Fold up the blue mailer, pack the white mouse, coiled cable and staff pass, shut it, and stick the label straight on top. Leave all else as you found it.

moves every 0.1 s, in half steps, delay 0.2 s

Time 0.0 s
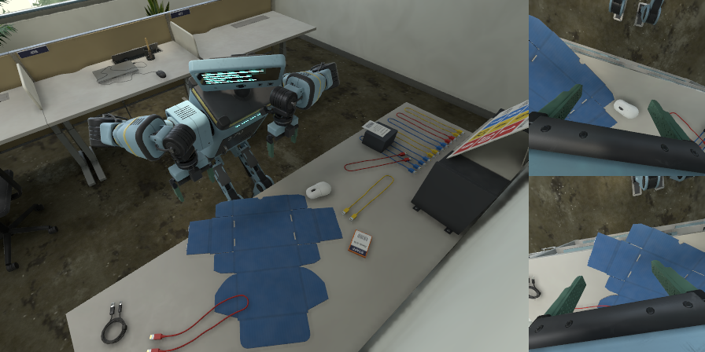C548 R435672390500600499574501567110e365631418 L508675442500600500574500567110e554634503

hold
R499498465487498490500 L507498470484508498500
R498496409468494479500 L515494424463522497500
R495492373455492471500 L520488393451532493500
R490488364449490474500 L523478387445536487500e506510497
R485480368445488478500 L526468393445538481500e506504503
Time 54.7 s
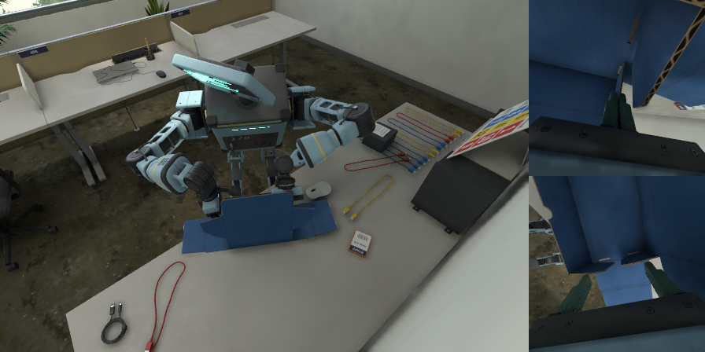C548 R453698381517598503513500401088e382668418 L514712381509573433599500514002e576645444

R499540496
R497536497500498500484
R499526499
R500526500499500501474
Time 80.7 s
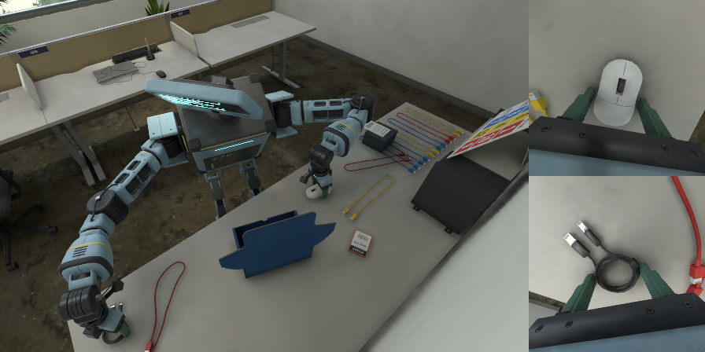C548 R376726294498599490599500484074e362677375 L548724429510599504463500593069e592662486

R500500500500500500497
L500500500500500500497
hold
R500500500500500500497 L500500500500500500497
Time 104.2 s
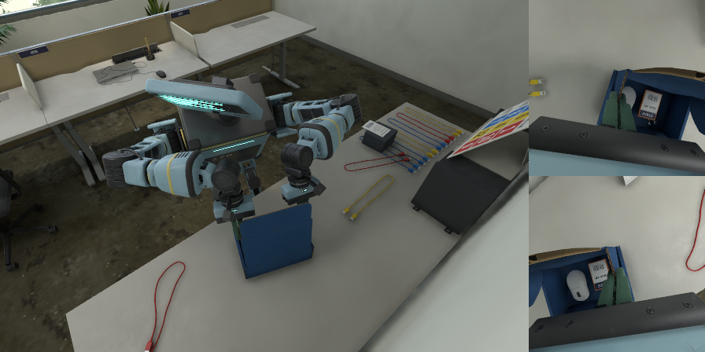C548 R474681350512591461403502476002e391634379 L523682367515591462408499460002e565636447

R487536527455494491500 L491532528459506481500e521512519
R489538523456494493500 L493534527462506481500e517518509
R491536520459494493500 L494532523465506481500e509520497
R494532514466496494500 L496528516470504484500
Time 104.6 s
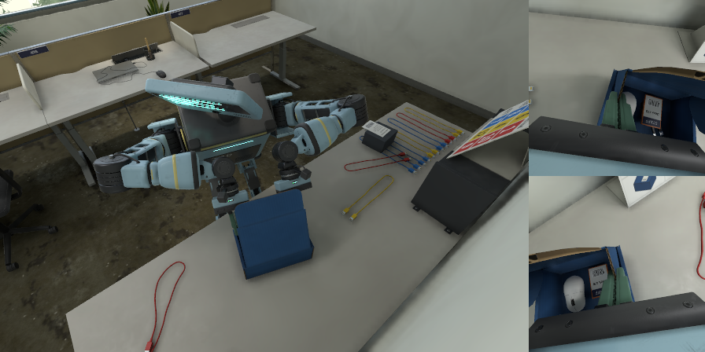C548 R471687356520575437404504474002e385638378 L521688373523575438407497462002e572640452

R496524510475498497500 L496522510477502489500
R499514504484500498500 L496512504489502494500
hold
R501502499499500501500 L499500499
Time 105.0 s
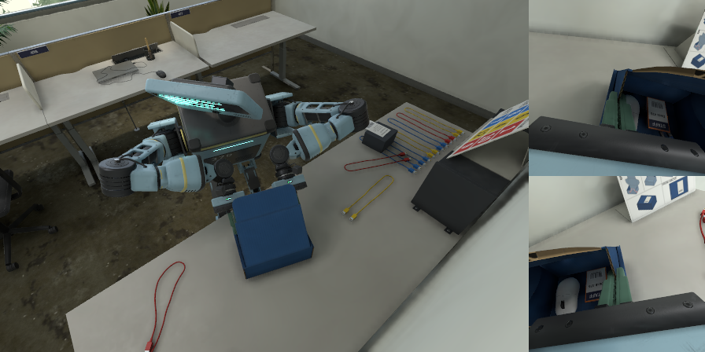C548 R470694360527554420405502469002e387640376 L520694378528554420406498466002e573645451

hold
L499500499501500499520
hold
hold
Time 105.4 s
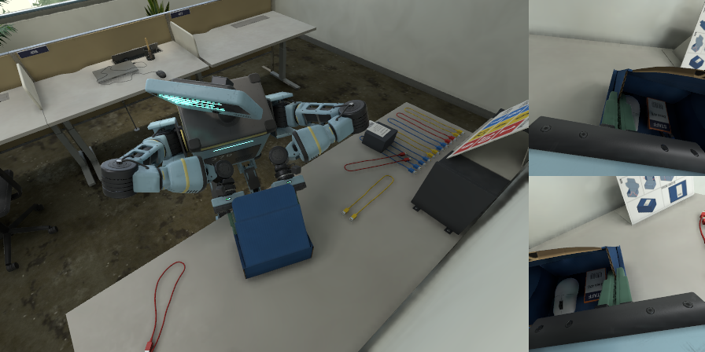C548 R469695360528551418405502469002e388641376 L520695378528550418406498467002e573646451

hold
L501498504
L500484525500502500500
L505472545501506499495
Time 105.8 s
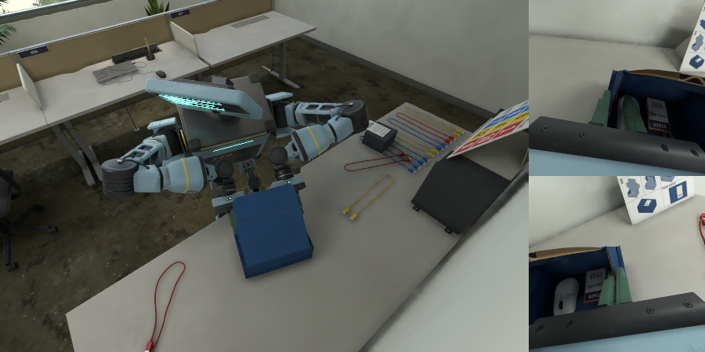C548 R469695360527551418405501469002e388641376 L520695378528551418406499467022e573646450

L532474541507512499500
L562488523514520497500e563528601
L564500493524532493500e552526595
L547504468531544489500e526504567
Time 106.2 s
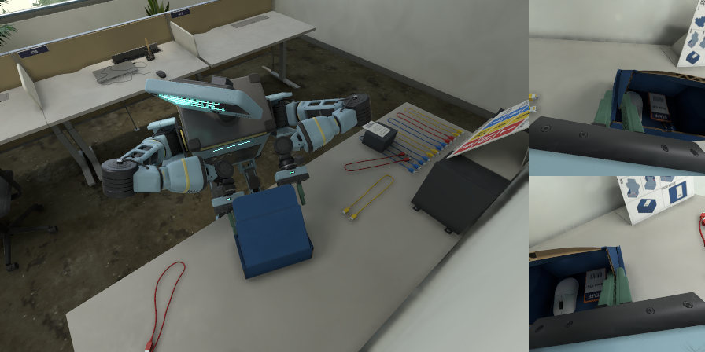C548 R469695360527551418405501469002e388641376 L524690386523553419404500473017e578644459

L533502456534548489494
L531502458533548490500
L533504459533548490500
L533502462533548490500
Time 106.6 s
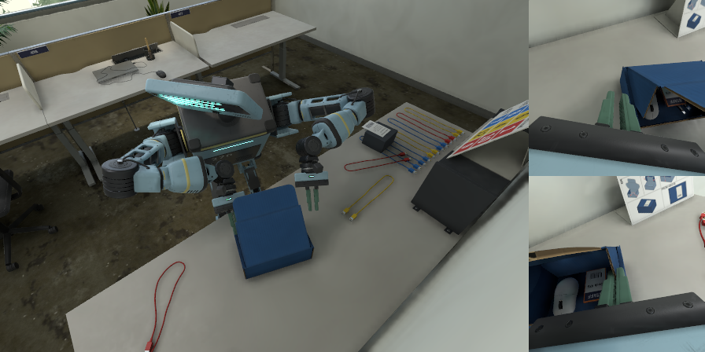C548 R469695360527551418405501469002e388641376 L534691379503570429401510505011e585647474

L526506458534550489500e488518448
L523510455534554489500e484542424
L516518451533558490497e471538411
L498526441526564492500
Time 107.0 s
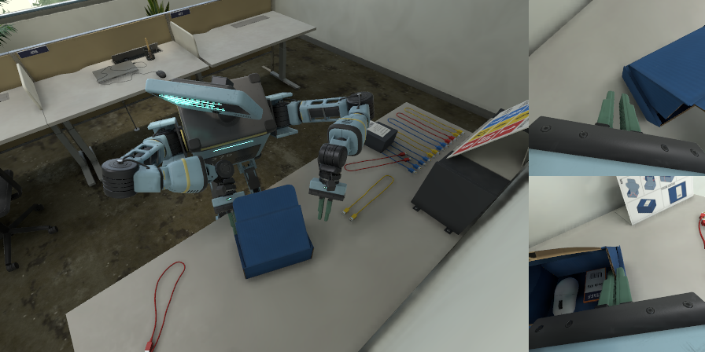C548 R469695360527551418405501469002e388641376 L540692370486585450410511543011e584648468

L474538431518568493500
L455546426513564496495
L447546429509558497500e413538398
Re500502500 L435544437504548499500e410542409
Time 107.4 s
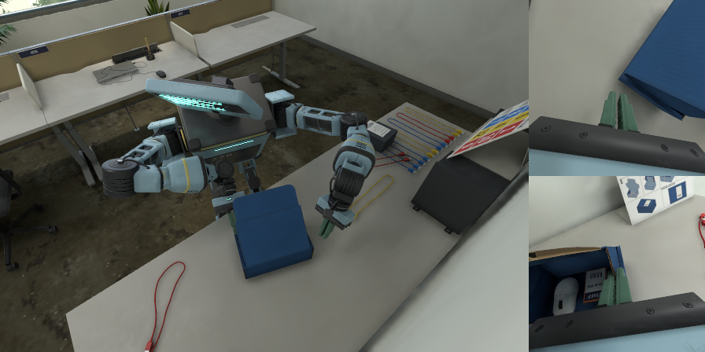C548 R469695360527551418405501469002e389641376 L539697359474593473436504577006e574655447

L420540444503534500500
L407532457501520499500
L398524465
L412526477
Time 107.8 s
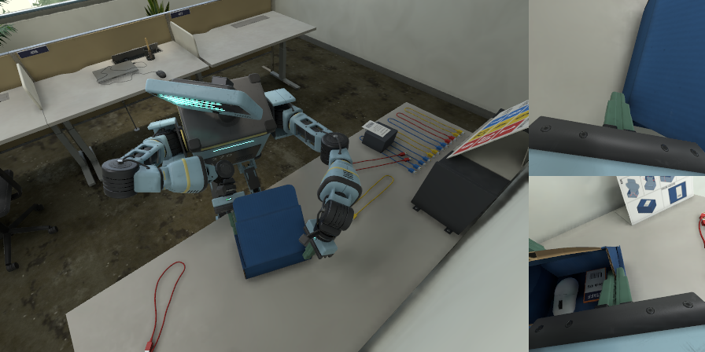C548 R469695360527551418405501469002e389641376 L522707344467594490469499595000e555663427

L439528487
L470520496
L487510499
hold
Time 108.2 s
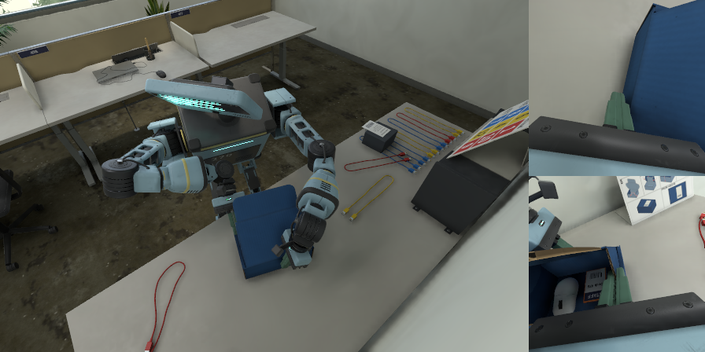C548 R469695360527551418405501469002e389641376 L505713340468594490470500596000e542666421

hold
R500500500500500500520
hold
hold
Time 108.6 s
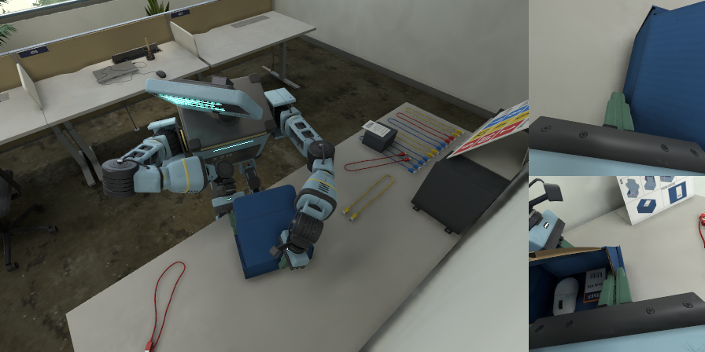C548 R469695360527551418405501469002e388641376 L504713340468594490470500595000e542666420

hold
hold
R493490516500502500500
R483476539500504500493
